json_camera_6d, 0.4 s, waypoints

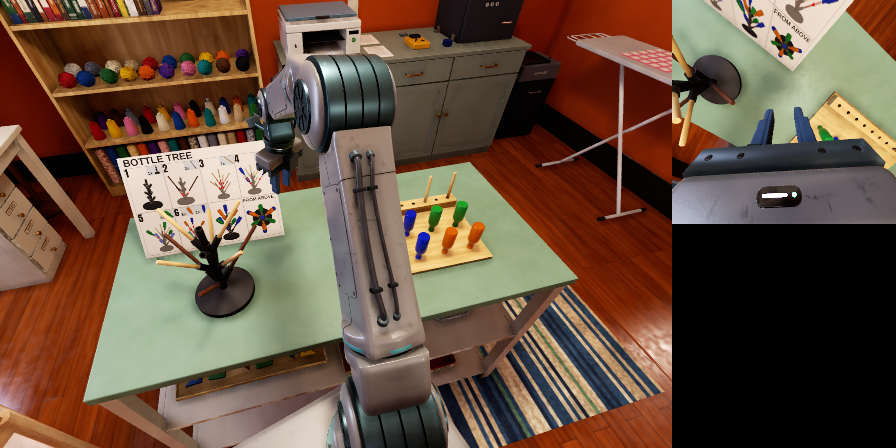R -140 -100 845, -9 64 76, 58 -59 56, 28. Base. Head -28 46. Camera 788, 0 -70 -71
{"arm": {"position": [-0.140, -0.100, 0.845], "rotation": [-0.811, -0.490, 0.320, 0.579, -0.589, 0.564], "gripper": 0.028}, "base": [0.000, 0.000, 0.000], "head": [-0.493, 0.802]}

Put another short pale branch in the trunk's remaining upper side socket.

{"arm": {"position": [-0.008, -0.131, 0.900], "rotation": [-0.705, -0.618, 0.348, 0.699, -0.520, 0.491], "gripper": 0.028}, "base": [0.000, 0.000, 0.000], "head": [-0.492, 0.802]}
